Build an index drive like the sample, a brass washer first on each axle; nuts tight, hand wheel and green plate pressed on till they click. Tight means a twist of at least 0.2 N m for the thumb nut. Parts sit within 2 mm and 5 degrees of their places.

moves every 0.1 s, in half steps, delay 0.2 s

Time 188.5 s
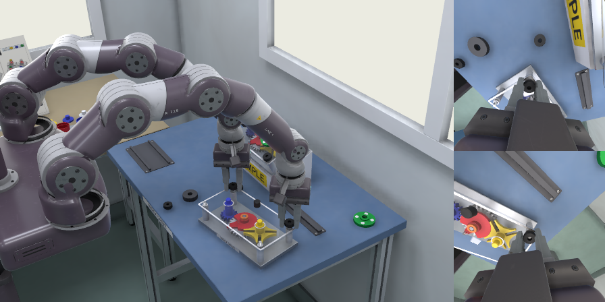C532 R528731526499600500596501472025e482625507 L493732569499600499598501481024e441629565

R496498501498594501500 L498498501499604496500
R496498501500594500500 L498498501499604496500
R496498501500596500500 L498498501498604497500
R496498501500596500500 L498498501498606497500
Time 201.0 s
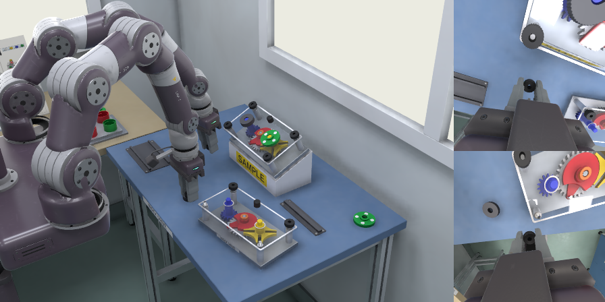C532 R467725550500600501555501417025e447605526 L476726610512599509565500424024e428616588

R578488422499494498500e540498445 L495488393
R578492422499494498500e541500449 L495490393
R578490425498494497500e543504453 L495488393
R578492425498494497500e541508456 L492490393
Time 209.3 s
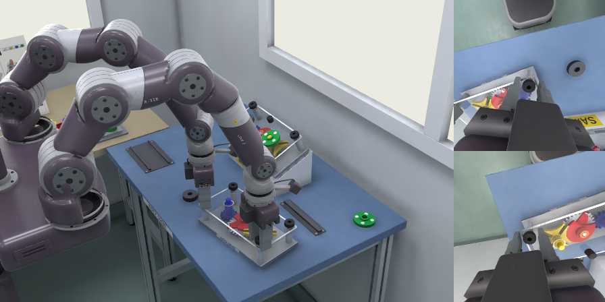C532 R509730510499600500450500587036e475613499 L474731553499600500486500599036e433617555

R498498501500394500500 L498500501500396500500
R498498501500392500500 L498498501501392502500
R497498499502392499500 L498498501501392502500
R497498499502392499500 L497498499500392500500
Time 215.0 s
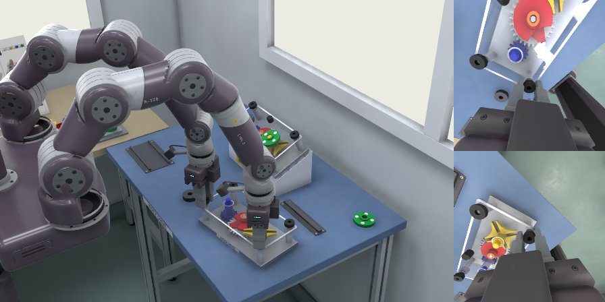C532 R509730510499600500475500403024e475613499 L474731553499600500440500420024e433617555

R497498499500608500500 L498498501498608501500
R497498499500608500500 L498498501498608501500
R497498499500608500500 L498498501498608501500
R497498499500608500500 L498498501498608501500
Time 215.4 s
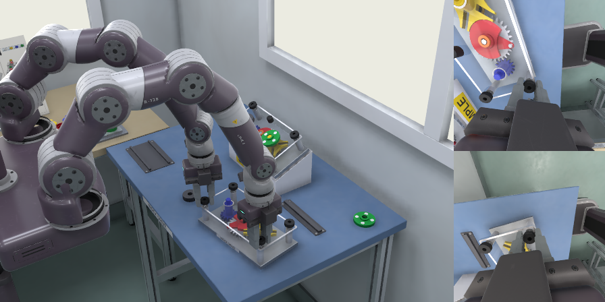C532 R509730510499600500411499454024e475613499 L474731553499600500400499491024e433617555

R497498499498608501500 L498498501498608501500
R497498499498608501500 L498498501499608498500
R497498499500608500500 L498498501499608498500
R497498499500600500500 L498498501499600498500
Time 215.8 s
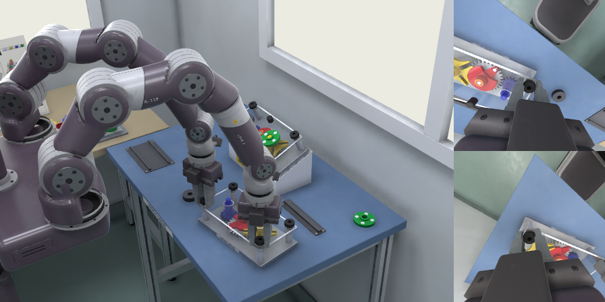C532 R509730510499600500406499534024e475613499 L474731553498600500426499567024e434617555

R497498499500562500500 L498498501499562498500
R497498499500522500512 L498496501499522498511
hold
hold
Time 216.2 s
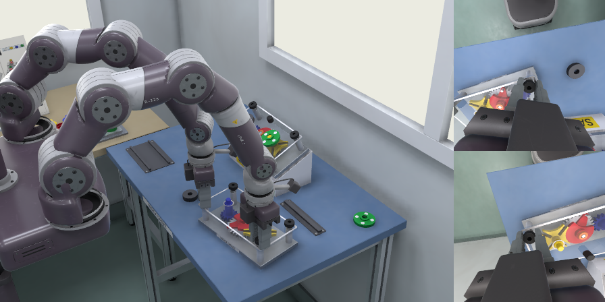C532 R509730510499600500449500586024e475613499 L474731553498600501485499599024e434617555

hold
R498498501500492500500 L497500499498492501500
R498498501500452500500 L497500499500454500500
R498498501500412500500 L498498501500412500500
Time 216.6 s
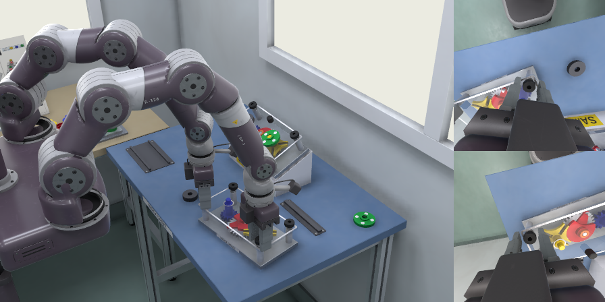C532 R509731510499600500450499587036e475613499 L474731553499600500487500599035e433617555

R496496501500396500500 L496498501500394500500
R496496501500392500500 L496498501501392502500
R498498501500392500500 L497498499501392502500
R498498501500392500500 L500498500500392500500
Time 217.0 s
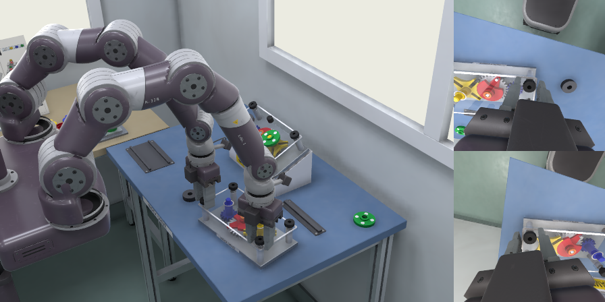C532 R509730510499600500412499547036e475613499 L474731553499600500436500577035e433617555

R497498499502392499500 L498498501502392499500
R497498499502392499500 L497498502501392502500
R498498501500392500500 L497498499501392502500
R498498501500392500500 L497498499500392500500
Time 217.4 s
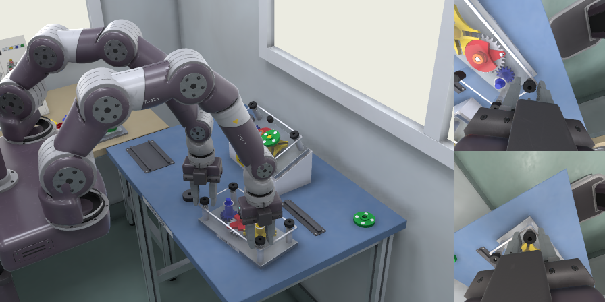C532 R509730510499600500406499467036e475613499 L474731553499600500400499504035e433617555

R498498501500392500500 L498500501500394500500
R497498499500392500500 L498498501500394500500
R497498499500392500500 L498498501501392502500
R496498501500392500500 L497498499501392502500
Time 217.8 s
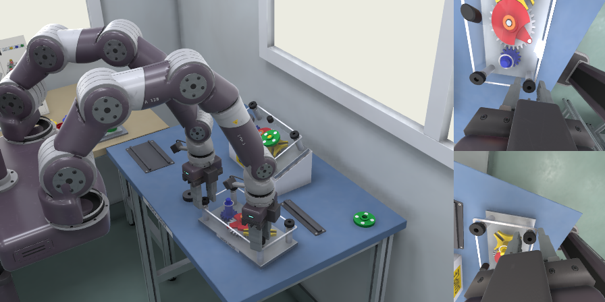C532 R509730510499600500461500408036e475613499 L474731553499600500429499429035e433617555

R497498502500392500500 L497498499500392500500
R498496501500392500500 L498498501502392499500
R498496501500392500500 L497498502500392500500
R497498499502392499500 L497498499500392500500
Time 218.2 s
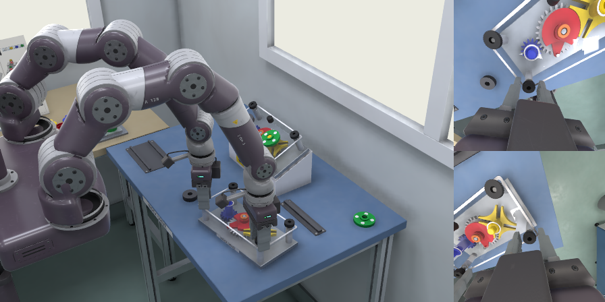C532 R509731510499600500542501409036e475613499 L474731552499600500505500400035e433617555

R497498499502392499500 L498498501500392500500
R497498499499392498500 L498498501500392500500
R498498501499392498500 L497498499500392500500
R498498501500392500500 L497498499500392500500
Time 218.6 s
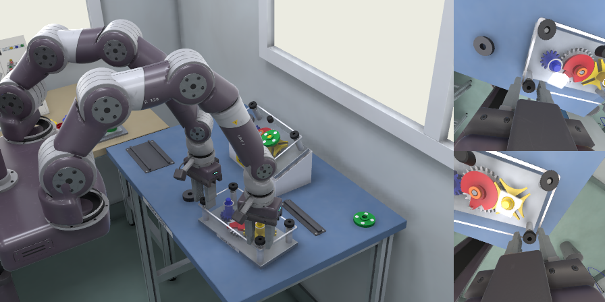C532 R509730510499600501596501471036e475613499 L474731553499600500577501436035e433617555

R498498501500392500500 L498498501501392502500
R497498499500392500500 L498498501501392502500
R496498501502392499500 L497498499502392499500
R497498502502394499500 L496498501502392499500
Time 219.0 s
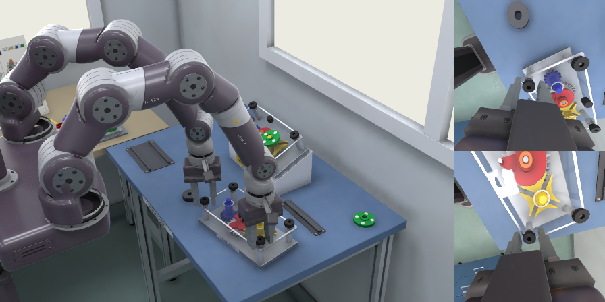C532 R509730510499600500586501551036e475613499 L474731553499600500599501514035e434617555

R498496501500394500500 L496498501500392500500
R497496499500400500500 L498498501500400500500
R497498499502438499500 L498500501502438499500
R498498501502478499500
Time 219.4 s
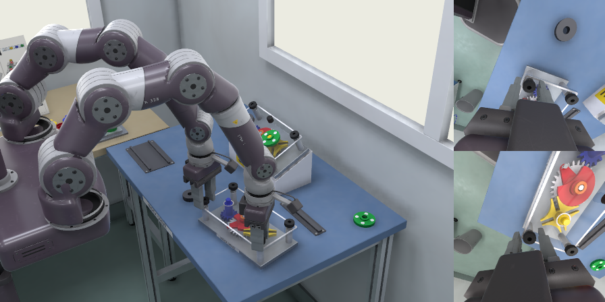C532 R509730510499600500521500598036e475613499 L474731552499600500556501583035e434617555

L497498499500498500500
R497498499
hold
R498498501499502498464 L498498501500500500464
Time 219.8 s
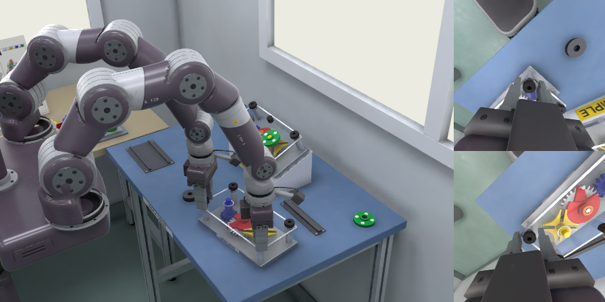C532 R509730510499600501492499600036e475613499 L474731552499600500531500595035e434617555

hold
R498498501500500500500
hold
hold
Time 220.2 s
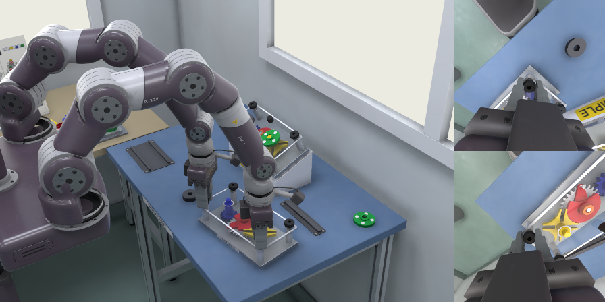C532 R509730510499600500493500600024e475613499 L474731552499600500531500595025e434617555

hold
R497498499500546500500 L498498501500546500500
R497498499500592500500 L498498501500594500500
R497498499498606501500 L498498501499608498500
R497498499498608501500 L498498501499608498500
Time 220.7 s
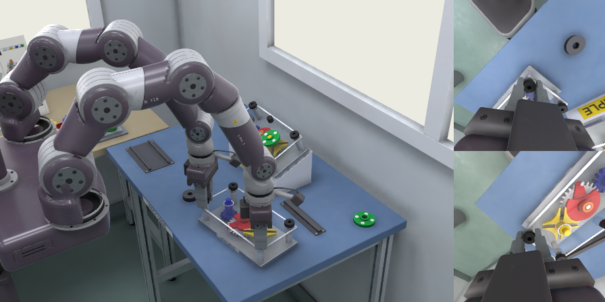C532 R509730510499600500508500600024e475613499 L474731552499600500544500590024e434617555

R498498501500608500500 L498498501499608498500
R498498501498608501500 L498498501497608499500
R498498501498608501500 L498498501497608499500
R498498501500608500500 L498498501499608498500
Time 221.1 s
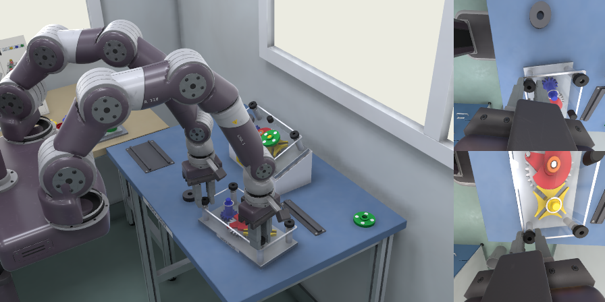C532 R509730510500600500578500562024e475613499 L474731552499600501596501528024e434617555

R498498501501608502500 L498498501500608500500
R498498501501608502500 L498498501500608500500
R498498501500608500500 L498498501497608499500
R498498501500608500500 L498498501497608499500
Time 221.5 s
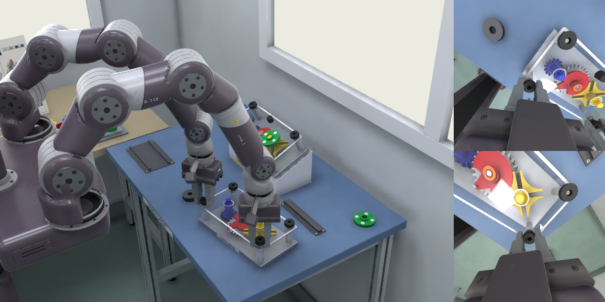C532 R509731510500600500599500484024e475613499 L474731552499600500585501448024e434617555

R498498501501608502500 L498498501499608498500
R498498501500608500500 L500498500499608498500
R498498501500608500500 L500498500497608499500
R498498501500608500500 L500498500497608499500
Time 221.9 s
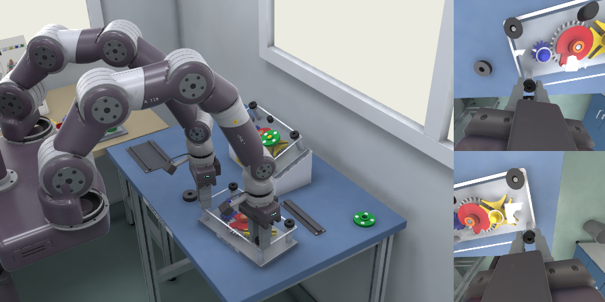C532 R509731510499600500554500416024e475613499 L474731552499600500519501402024e433617555

R498498501500608500500 L500498500497608499500
R498498501500608500500 L500498500497608499500
R498498501500608500500 L500498500497608499500
R498498501500608500500 L500498500497608499500
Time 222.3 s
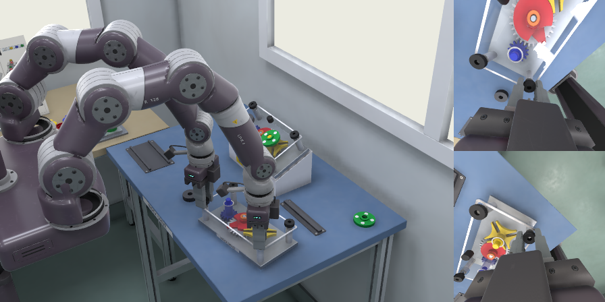C532 R509731510499600500475500403024e475613499 L474731553499600501440500420024e434617555

R497498499500608500500 L499498498497608499500
R497498499500608500500 L499498498498608501500
R497498499500608500500 L497498499498608501500
R497498499500608500500 L497498499498608501500
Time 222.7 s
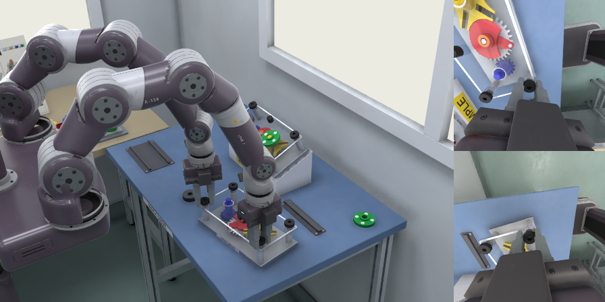C532 R509731510499600500411499454024e475613499 L474731553499600500400499491024e433617555

R497498499500608500500 L497498499498608501500
R497498499500608500500 L497498499498608501500
R497498499500608500500 L497498499498608501500
R497498499500600500500 L497498499497600499500
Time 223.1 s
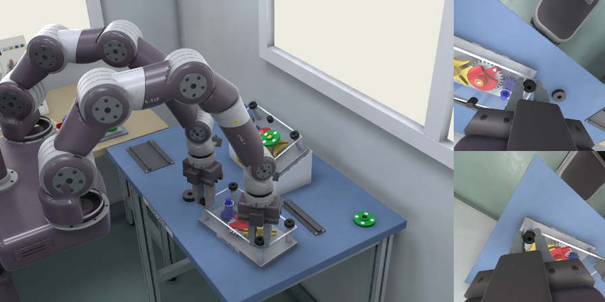C532 R509731510499600500406499535024e475613499 L474731553499600500426499567024e433617555

R497498499500562500500 L497498499499562498500
R497498499500522500512 L497498499499522498511
hold
hold
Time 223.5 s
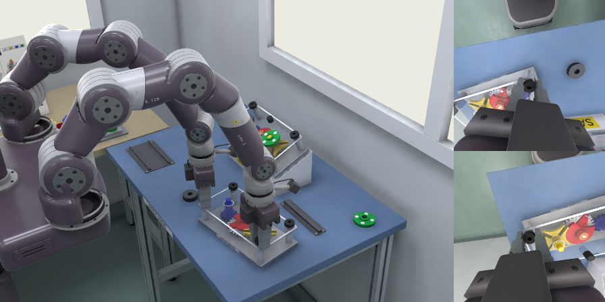C532 R509731510499600500449500586024e475613499 L474731553499600501485499599024e434617555

hold
R498496501500492500500 L497498502500492500500
R498496501500454500500 L498498501500454500500
R498498501500412500500 L498498501500412500500
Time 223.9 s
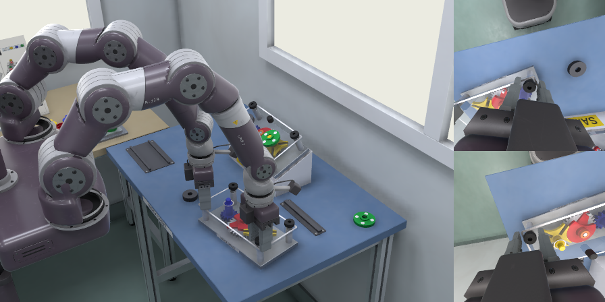C532 R509731510499600500450500587036e475613499 L474731552499600500487500599035e433617555

R498498501500394500500 L498498501500394500500
R497498502500392500500 L497498499500392500500
R496498501500392500500 L497498499501392502500
R497498499500392500500 L496498501501392502500
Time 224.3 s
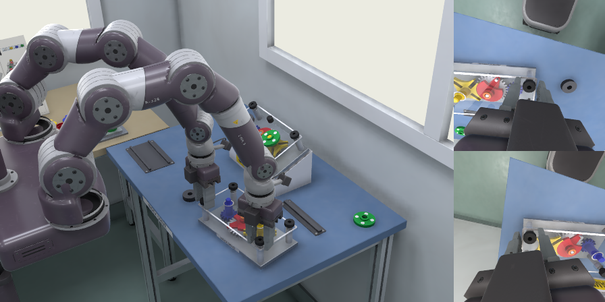C532 R509731510499600500412499547036e475613499 L474731553499600500436499577035e433617555

R498498501502392499500 L498498501500392500500
R498498501502392499500 L498498501500392500500
R497498499500392500500 L498498501501392502500
R497498499500392500500 L497498499501392502500
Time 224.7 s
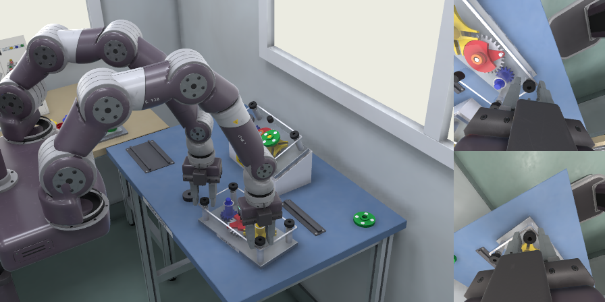C532 R509731510499600500406499466036e475613499 L474731552499600500400499504035e433617555

R498498501500392500500 L497500499500392500500
R498496501500392500500 L498500501502392499500
R498496501500392500500 L497498502501392502500
R497498499500392500500 L496498501500392500500
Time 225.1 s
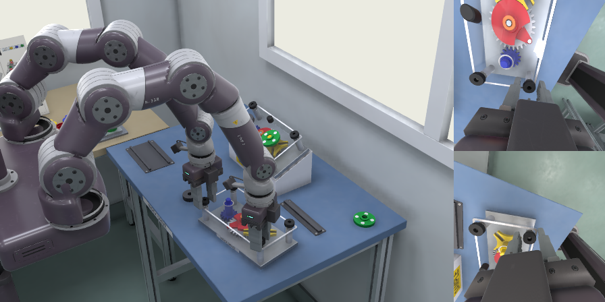C532 R509731510499600500462500408036e475613499 L474731552499600499430499429035e434617555

R497498499500392500500 L497498499500392500500
R497498499500392500500 L498498501500394500500
R498498501500392500500 L498498501500392500500
R497498502500392500500 L498498501500392500500
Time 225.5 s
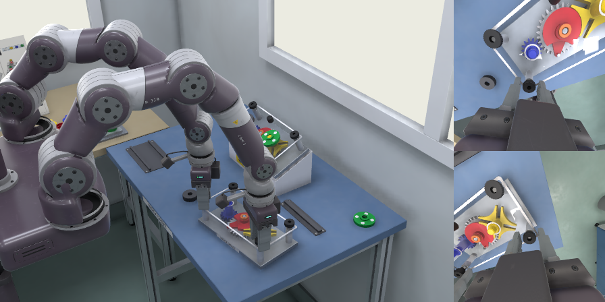C532 R509731510499600500543501409036e475613499 L474731552499600500505500400035e433617555

R496498501502392499500 L498498501500392500500
R497498499502392499500 L497498499501392502500
R497498499499392498500 L497498499501392502500
R498498501499392498500 L498498501502392499500
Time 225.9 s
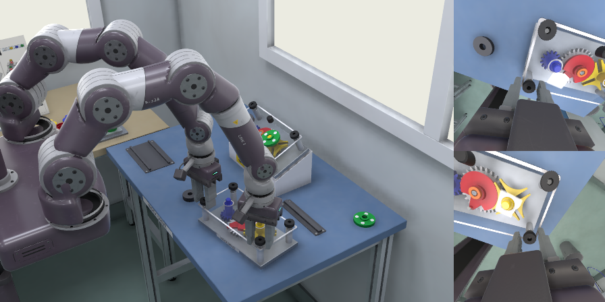C532 R509731510499600500596501471036e475613499 L474731553499600500577500437035e434617555

R498498501500392500500 L498498501502392499500
R498498501500394500500 L497498499500392500500
R497498499502394499500 L497498499500392500500
R496496501502392499500 L497498502500392500500
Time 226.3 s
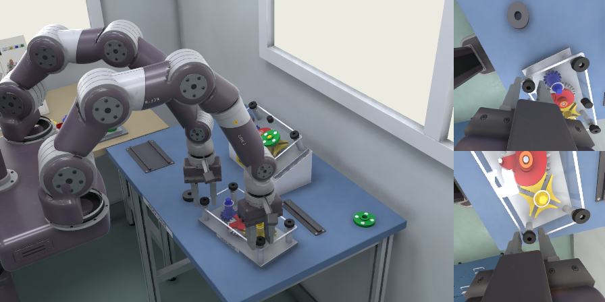C532 R509731510499600500586501551036e475613499 L474731553499600501599501515035e434617555

R497496499500392500500 L497498502500392500500
R498498501500400500500 L497498499502400499500
R498498501500438500500 L497498499502440499500
L498498501500480500500
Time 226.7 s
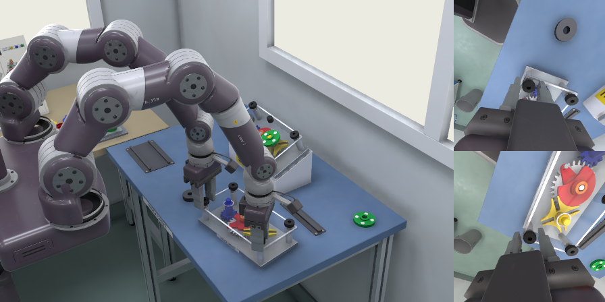C532 R509731510499600500521500598036e475613499 L474731553499600500555501583035e434617556

R497498499502498499500 L498498501
hold
hold
R498498501499500498464 L497498499500500500464
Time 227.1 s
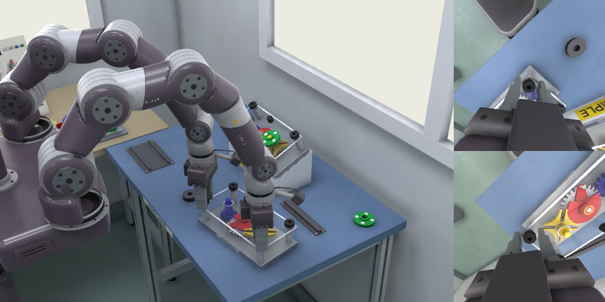C532 R509731510499600500493500600036e475613499 L474731553499600500531500595035e434617555

hold
hold
hold
hold
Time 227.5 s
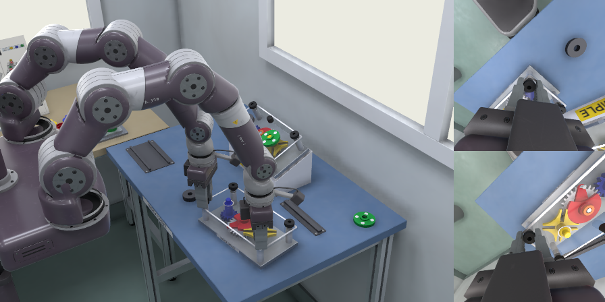C532 R509731510499600500493500600024e475613499 L474731552499600500531500595024e434617555

hold
R497498499500546500500 L498498501500546500500
R497498499500592500500 L498498501500594500500
R497498499500608500500 L498498501499608498500
R497498499498608501500 L498498501499608498500
R498498501498608501500 L498498501499608498500
